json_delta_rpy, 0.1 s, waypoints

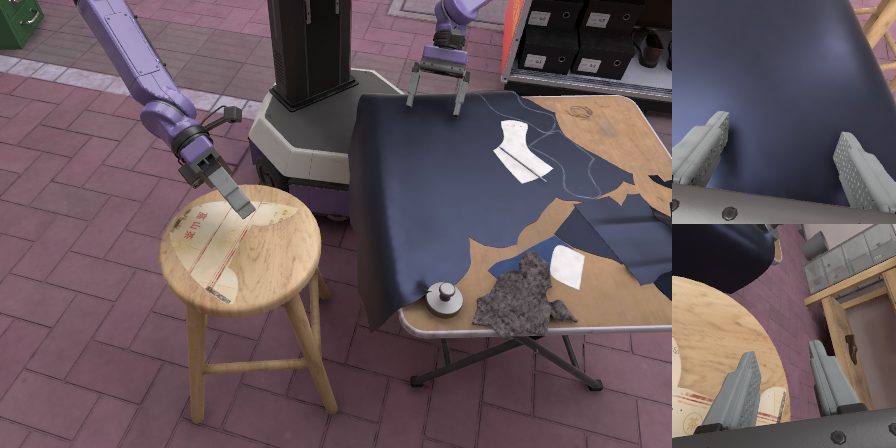R 449 -506 86, 92 13 -37, 39 -28 88, 45. L 371 4 19, 41 -56 -72, -80 -59 0, 94. Camera 999 -702 712, -52 37 -77, 58 82 0

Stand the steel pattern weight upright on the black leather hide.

{"right": {"position": {"x": 22.4, "y": 16.2, "z": 2.6}, "rotation": {"roll": 5.5, "pitch": 0.4, "yaw": -3.4}, "grip": 0.53}, "left": {"position": {"x": 0.2, "y": 1.0, "z": -8.0}, "rotation": {"roll": 0.8, "pitch": 0.4, "yaw": -0.1}}}
